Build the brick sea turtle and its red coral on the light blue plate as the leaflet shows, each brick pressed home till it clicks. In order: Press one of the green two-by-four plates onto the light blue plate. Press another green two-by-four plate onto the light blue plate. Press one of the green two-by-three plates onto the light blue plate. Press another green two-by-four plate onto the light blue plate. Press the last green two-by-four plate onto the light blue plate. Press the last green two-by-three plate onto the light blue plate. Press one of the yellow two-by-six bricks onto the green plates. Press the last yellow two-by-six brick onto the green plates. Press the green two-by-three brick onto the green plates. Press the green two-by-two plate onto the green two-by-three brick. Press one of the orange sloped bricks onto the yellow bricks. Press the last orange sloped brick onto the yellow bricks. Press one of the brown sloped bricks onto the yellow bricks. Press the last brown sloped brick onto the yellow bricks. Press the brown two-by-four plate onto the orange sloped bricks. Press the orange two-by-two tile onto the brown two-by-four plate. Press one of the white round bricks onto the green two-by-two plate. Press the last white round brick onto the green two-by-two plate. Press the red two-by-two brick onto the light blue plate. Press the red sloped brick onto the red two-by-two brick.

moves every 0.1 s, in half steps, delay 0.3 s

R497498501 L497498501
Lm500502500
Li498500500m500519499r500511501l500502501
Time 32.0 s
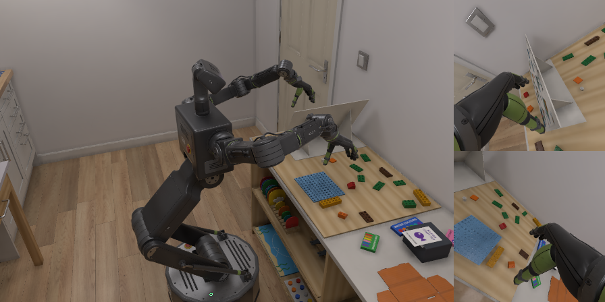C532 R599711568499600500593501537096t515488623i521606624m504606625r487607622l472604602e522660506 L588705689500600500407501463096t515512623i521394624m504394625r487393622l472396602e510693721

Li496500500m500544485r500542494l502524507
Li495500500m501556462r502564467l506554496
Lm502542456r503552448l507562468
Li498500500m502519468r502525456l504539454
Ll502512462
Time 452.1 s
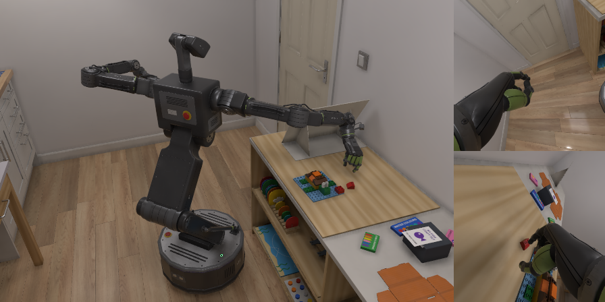C532 R635758625479597488544499410029t514516625i515577625m506544574r490540566l479539560e568691621 L386721782500600502420501441000t533422594i529390621m505459564r491462559l478463554e323664708

R525482538508500484500e500536517
R520484528507502486500e497534514
R518486517506506487500e495536515
R514490503505510487500e494538513
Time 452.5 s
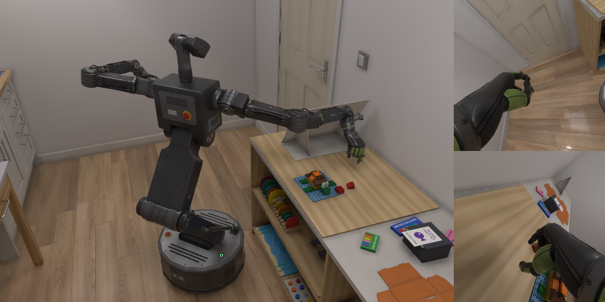C532 R642754636490599492547498412029t514516625i515577625m506544574r490540566l479539560e568698625 L386720782500600502420502441000t533422594i529390621m505459564r491462559l478463554e323663708

R509494493504512489500e492540512
R504496482505514491500e489538509
R497502472505518493500e487538506
R492506461505520493500e488538504
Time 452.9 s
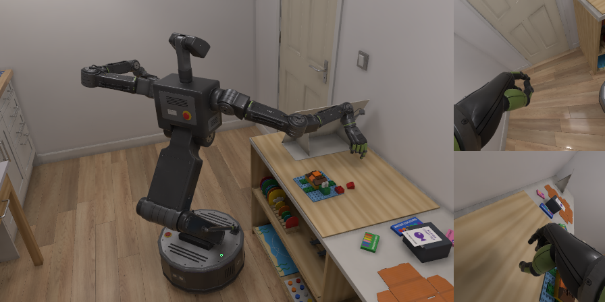C532 R646751638500600497542497409029t514516625i515577625m506544574r490540566l479539560e567706628 L386721782500600502419502441000t533422594i529390621m505459564r491462559l478463554e323664708

R488512456504522495500e487538506
R483514452501522498500e485534506
R478518448500522500500e484532503
R474520447500522500500e485530499
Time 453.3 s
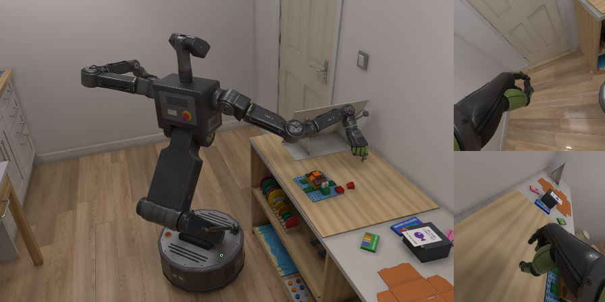C532 R646752631505600501529499404029t514516625i515577625m506544574r490540566l479539560e564714629 L386720782501600502420502441000t533422594i529390621m505459564r491462559l478463554e323663708

R471522448499522502500e485526499
R469524449499522504500e485524499
R470522452499520504500e487522500
R470520458499518504500e487520500
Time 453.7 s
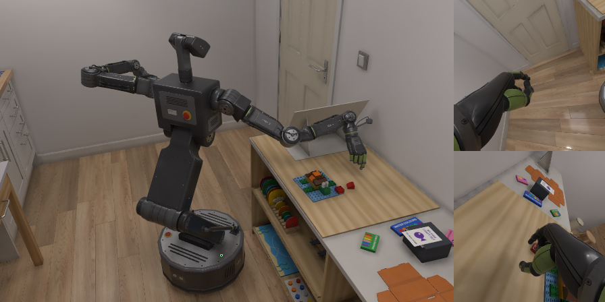C532 R641757620505600501513500401029t514516625i515577625m506544574r490540566l479539560e560721629 L386721782501600502420502441000t533422594i529390621m505459564r491462559l478463554e323663708

R473518463499514504500e489516501
R476514471499512504500e490512499
R481512476499510504500e494510500
R484508484499508502500
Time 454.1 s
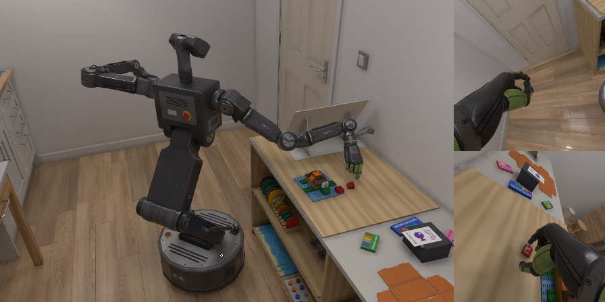C532 R635762610502600501499501400029t514516625i515577625m506544574r490540566l479539560e558725629 L386720782501600502420502441000t533422594i529390621m505459564r491462559l478463554e323663708

R490504492
R496500499
hold
hold
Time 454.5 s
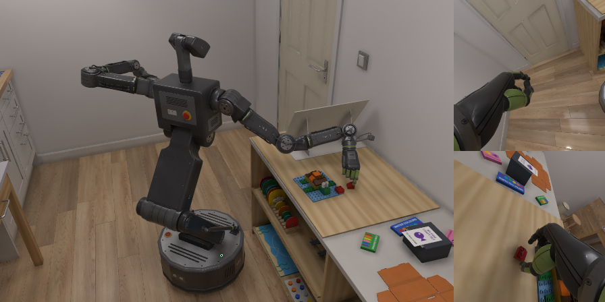C532 R631764605500600500492501400029t514516625i515577625m506544574r490540566l479539560e556727628 L386720782500600502419502441000t533422594i529390621m505459564r491462559l478463554e323663708

R503514503499502502500
R503528503
R503530503
R501522504498500499500
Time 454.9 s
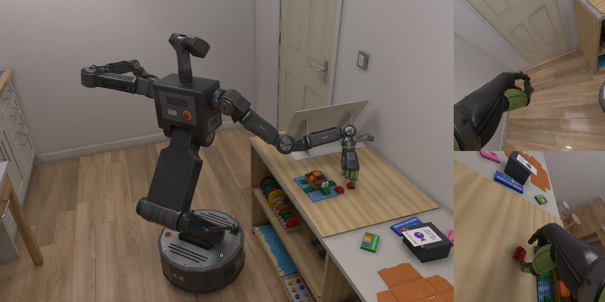C532 R631766605500600500492500400029t514516625i515577625m506544574r490540566l479539560e557726629 L386720782501600502420502441000t533422594i529390621m505459564r491462559l478463554e323663708

R499510502
hold
hold
hold
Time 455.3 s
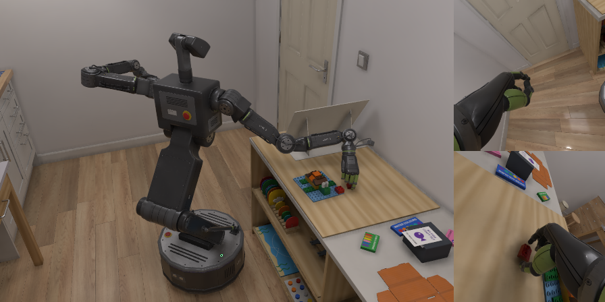C532 R631771605500600500491500400029t514516625i515577625m506544574r490540566l479539560e557727630 L386720782500600502420502441000t533422594i529390621m505459564r491462559l478463554e323663708

hold
Rt500505500i500496501
hold
Rt500505500i500495500
Rt500505500i500493500
Rt500504500i500493500
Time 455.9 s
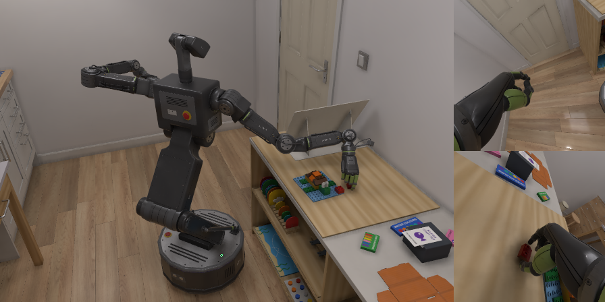C532 R631771605500600499491499400025t515520625i515575626m506544574r490540566l479539560e557727630 L386720782500600502420502441000t533422594i529390621m505459564r491462559l478463554e323663708

Rt500505500i500494500
Rt500505500i500493500
Rt500504499i500494499
Rt501510497i501488496m500500498r500501498l500501498
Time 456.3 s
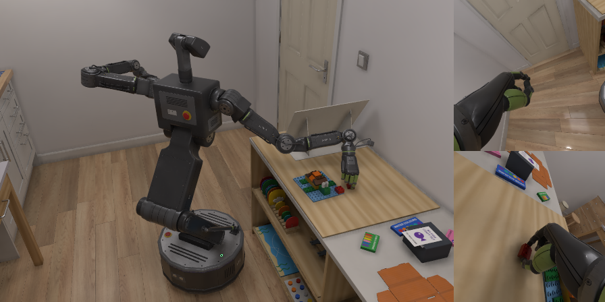C532 R631771605500600499491499400017t515524625i515568626m506544574r490540566l479539560e557727630 L386720782500600502420502441000t533422594i529390621m505459564r491462559l478463554e323663708

Rt502518495i503482494m500500497r500500497l501500497
Rt502520494i503482494m500500497l501501497
Rm500500497r500500497l501501497
Rm500500497r500500497
Ri503482494m500500497l500500498
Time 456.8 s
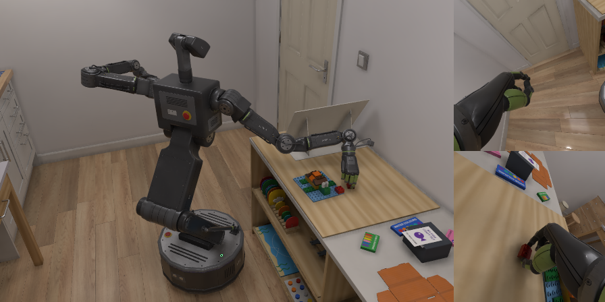C532 R631771605500600499491499400015t515525624i515566625m506544571r490540563l479539557e557727630 L386720782500600502420502441000t533422594i529390621m505459564r491462559l478463554e323663708

Rt502519495m500500497r500500497l500500498
R499492502
R499464502500498500500m500500497r500501497l500501498
R498436499500492500500
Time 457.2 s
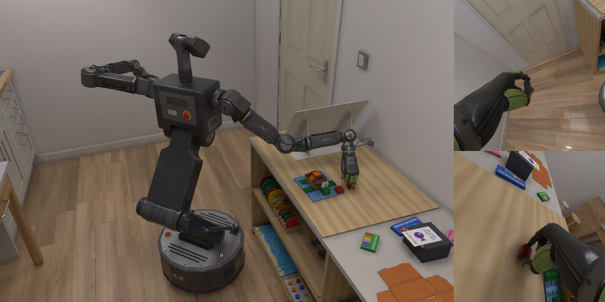C532 R631771605500600499491499400015t515525624i516566625m506544568r490540560l479540554e557727630 L386720782501600502420502441000t533422594i529390621m505459564r491462559l478463554e323663708

R492436497500468500500m500500497l500501498
R487454495499442502500r499501499
R482472492499430502500
R480480491499428502500
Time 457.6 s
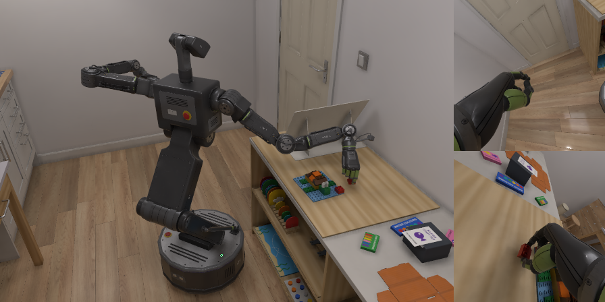C532 R631761605500600500502500400015t515525624i516566625m506544565r491541557l479541552e555728626 L386720782500600502420502441000t533422594i529390621m505459564r491462559l478463554e323663708

R478486490500428500500m500501499r500501499
R478490490500428500500
R479496488500428500500e437512449
R477498488499426502500
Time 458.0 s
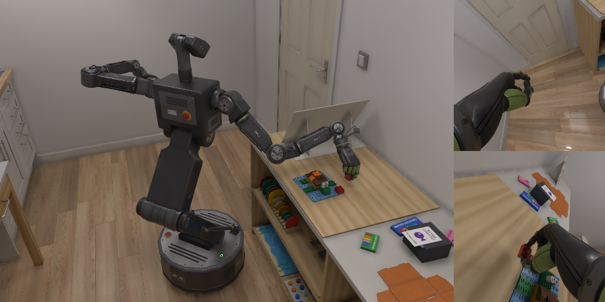C532 R627756602500600499552499415015t515525624i516566625m506544563r490542557l478541551e542734614 L386720782501600502420502441000t533422594i529390621m505459564r491462559l478463554e323663708

R476500490499428502500
R478502490500428500500
R478504490500428500500
R477508488500430500500
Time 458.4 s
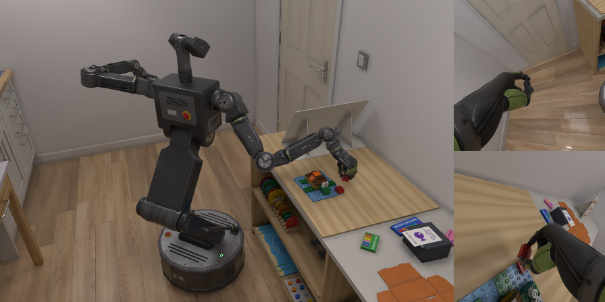C532 R621756600500600499589499454016t515525624i516566625m506545563r490542556l478541551e529736604 L386720782501600502420502441000t533422594i529390621m505459564r491462559l478463554e323663708

R479514488500436500500
R484518492500446500500
R491520497500462500500
R496520501500480500500
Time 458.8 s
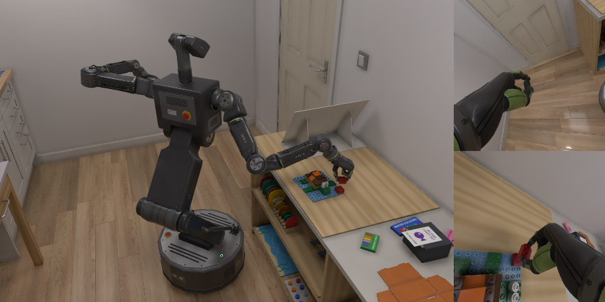C532 R617758597501600499600499503016t515525624i516566625m506545563r490542556l478541551e521734597 L386720782501600502420502441000t533422594i529390621m505459564r491462559l478463554e323663708

R499514502500492500500
hold
hold
hold
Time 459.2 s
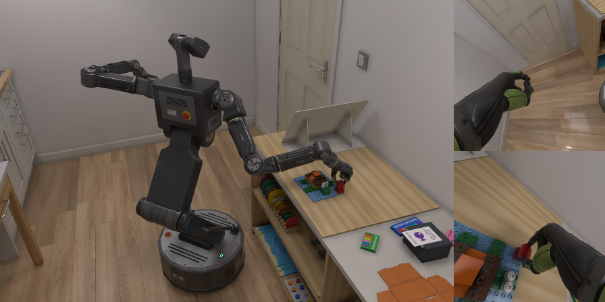C532 R616762596502600499598498522016t515525624i516566625m506545563r490542556l478541551e520733596 L386720782501600502420502441000t533422594i529390621m505459564r491462559l478463554e323663708

R499498502
Rt503520495r500501499
hold
hold
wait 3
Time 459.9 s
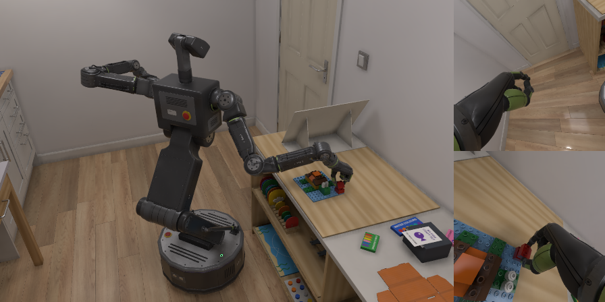C532 R615762596502600500598498522015t516525624i516566625m506545563r490543556l478541551e520733596 L386720782501600502420502441000t533422594i529390621m505459564r491462559l478463554e323663708

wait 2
R501504503499488502500
R501508503499480504500
R502508501497484503500
R502504501
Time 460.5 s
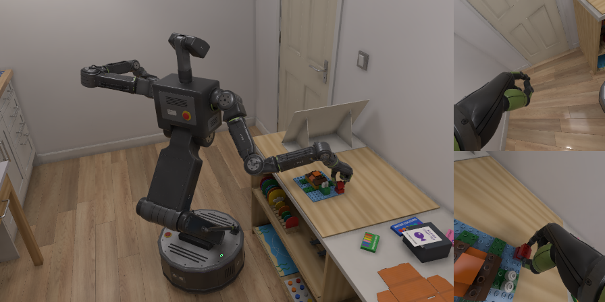C532 R615762597501600500597499525015t516525624i516566625m506545563r490543556l478541551e520733596 L386720782501600502420502441000t533422594i529390621m505459564r491462559l478463554e323663708

R501502503
hold
hold
R499500502
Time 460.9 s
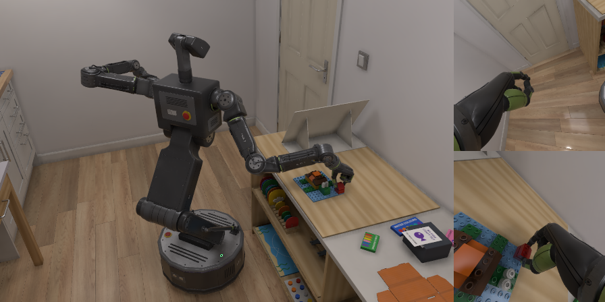C532 R616764596500600498595500532015t516525624i516566625m506545563r490543556l478541551e521732595 L386720782501600502420502441000t533422594i529390621m505459564r491462559l478463554e323663708

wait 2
R499502502t504529490i504473490m500500501r500500501
R499508502t505538484i506464483
R499514502
R499516502t503538483i501463481m500500499r500500499
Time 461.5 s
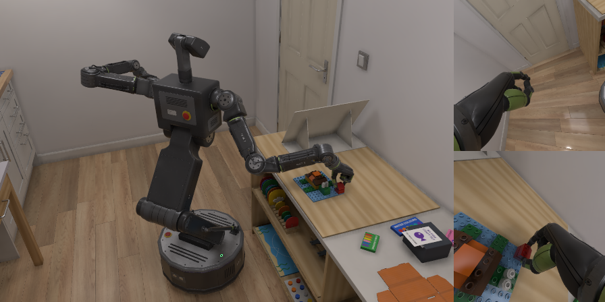C532 R616764596500600498595500532015t516525624i516566625m506545563r490543556l478541551e521732595 L386720782501600502420502441000t533422594i529390621m505459564r491462559l478463554e323663708

R500516500t505538483i505464482
R501516498
R501520498
R501520498
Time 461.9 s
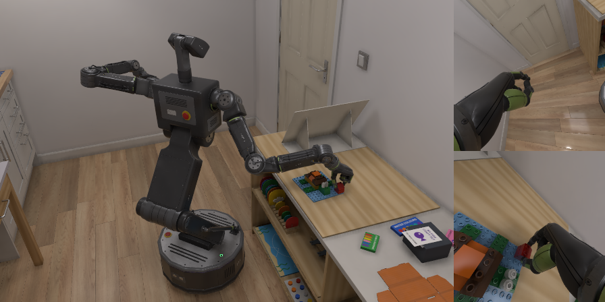C532 R615765597501600498595500532014t515526624i516566625m506545563r490543556l478541551e521732596 L386721782501600502420502441000t533422594i529390621m505459564r491462559l478463554e323663708

R501522498
R501524498
Rt505538484i506463482
hold
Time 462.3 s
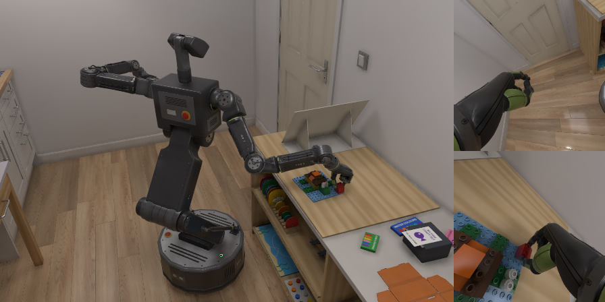C532 R616765597502600498595499532014t515526624i516565625m506545562r490543556l478541551e521733596 L385721782501600502420502441000t533422594i529390621m505459564r491462559l478463554e323663708

hold
R501512498t502520494i503480493
R501502498t501500500i501500500
R501500498t500498500i500502500
R501494498t500496500i500504500
R500458500t500490500i500510500m500499503r500499502l500499502
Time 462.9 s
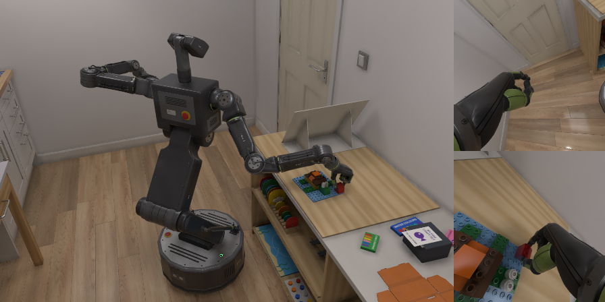C532 R616765597501600498595500532016t515525624i516566625m506545562r490543556l478541551e521732596 L386721782501600502419502441000t533422594i529390621m505459564r491462559l478463554e323663708

R499414502t500482500i499520500m500499506r500497503l500499504
R494386506t500487500i499514500r500498506l500499503
R486378510t500494500i499507500m500500506r500499504l501499505
R470384519502500501500m500500506r500500503
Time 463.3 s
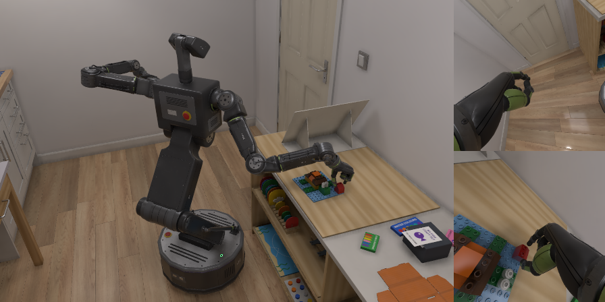C532 R615756596500600498595500532031t515515624i516577625m506544565r490541558l478540553e522730594 L386720782501600502420502441000t533422594i529390621m505459564r491462559l478463554e323663708

R448400529r500500502l501499504
R424438537m500500503r500500502l500500502
R412478541r500500502l500500502
R427508534r500500502
